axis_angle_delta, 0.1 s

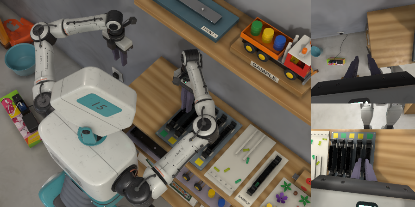R 480 -65 86, -24 -18 -96, 3 98 -19, 15. L 438 281 132, 0 0 -100, 3 -100 0, 35. Base. Camera -254 -656 1734, 35 37 -86, 70 -71 -2

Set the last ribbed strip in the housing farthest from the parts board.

right position: 0.5 1.5 -0.1; rotation: 0.26 0.18 0.95 7.9; gripper: 1.0
left position: 0.0 0.0 0.0
base: 0.0 0.0 0.0
